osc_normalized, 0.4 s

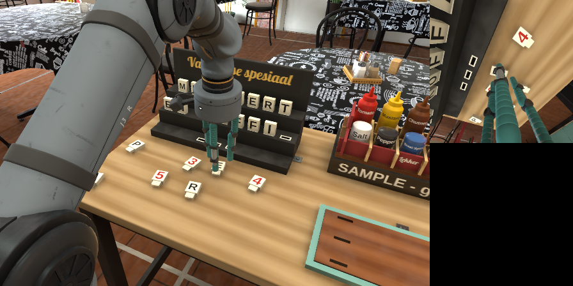R 685 -10 48, 7 1 -100, -33 -94 -3, 44. Base. Camera 153 -252 511, 74 35 -58, 43 -90 1

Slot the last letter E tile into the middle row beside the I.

[-0.003, 0.006, -0.047, 0.001, 0.094, 0.011, 0.32, 0.000, 0.000, 0.000]
